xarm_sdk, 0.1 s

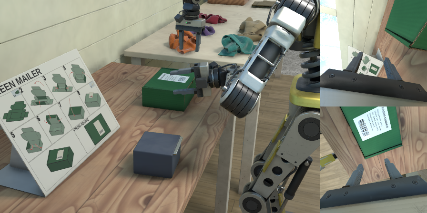R 463 -115 181, 1 0 -100, 100 -5 1, 60. L 414 183 135, 96 22 -17, -17 -4 -99, 60. Base. Camera -26 1405 612, 35 -85 -40, -93 -38 0
right.set_servo_cartesian([463.0, -114.7, 180.6, 179.3, -0.3, 87.3])
right.set_gripper_position(462)
left.set_servo_cartesian([414.0, 183.0, 135.0, -99.9, 0.1, -77.3])
left.set_gripper_position(461)
base.move(0.0, 0.0, 0.0)

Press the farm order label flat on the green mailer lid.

right.set_servo_cartesian([465.2, -139.6, 197.6, 179.7, -0.1, 85.4])
left.set_servo_cartesian([413.9, 182.9, 135.0, -100.0, 0.1, -77.3])
